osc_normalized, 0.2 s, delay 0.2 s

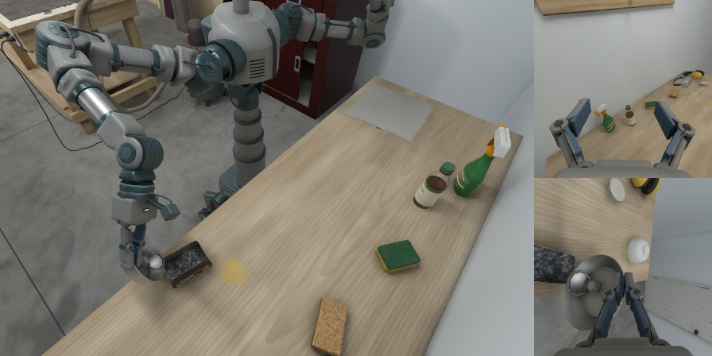R 297 -724 1076, 32 -63 -70, 5 -73 68, 5. L 464 134 1371, 79 -61 -7, -60 -76 -24, 96. Base. Camera 655 -753 1632, -37 51 -77, 80 60 1

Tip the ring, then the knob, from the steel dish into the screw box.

[0.067, 0.114, -0.035, -0.375, 0.194, 0.006, 1.00, 0.001, -0.003, 0.000, 0.000, 0.000, 0.000, -1.00, 0.000, 0.000, 0.000]
